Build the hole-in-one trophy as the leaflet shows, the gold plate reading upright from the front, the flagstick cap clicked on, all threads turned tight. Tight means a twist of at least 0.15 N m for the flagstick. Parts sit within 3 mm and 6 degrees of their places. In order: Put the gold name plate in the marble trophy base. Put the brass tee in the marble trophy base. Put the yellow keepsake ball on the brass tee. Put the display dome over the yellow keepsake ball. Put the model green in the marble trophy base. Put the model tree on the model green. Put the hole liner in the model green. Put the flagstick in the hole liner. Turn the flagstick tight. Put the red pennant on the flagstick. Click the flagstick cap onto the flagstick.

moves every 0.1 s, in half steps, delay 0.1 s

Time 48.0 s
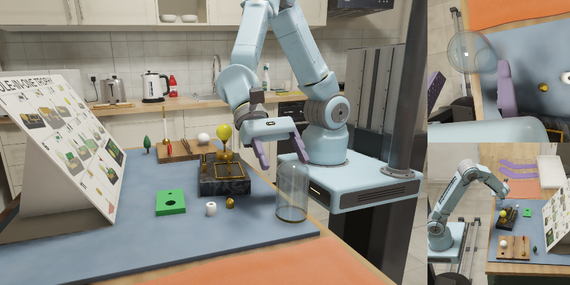C515 R526545361522567429404500471070e541453450

R511524474
R509522478
R510516483
R510510490
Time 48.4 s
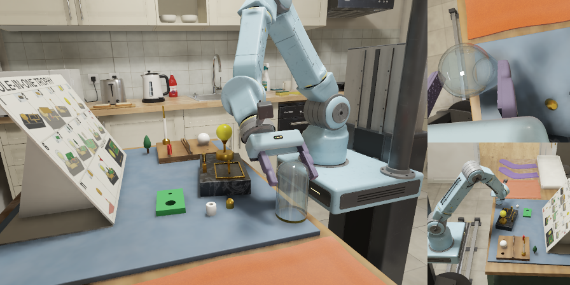C515 R528549356521566428404500471070e537457446

hold
R503502500
hold
R500500500500500500481
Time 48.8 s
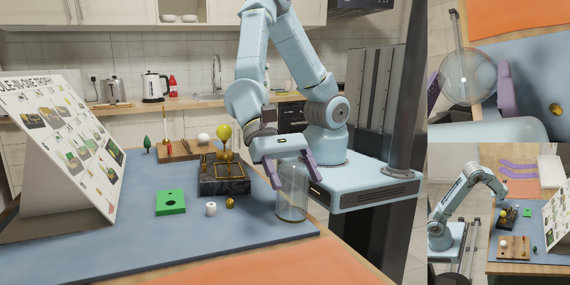C515 R529550356521566428404500471070e537457446

hold
hold
hold
R500500500500500500491
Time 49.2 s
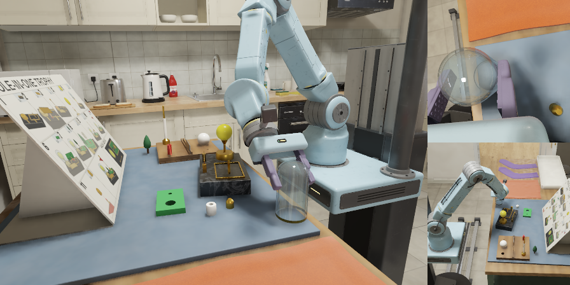C515 R529550356521566428404500471055e537457446

hold
hold
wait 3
R498478501
R500454503
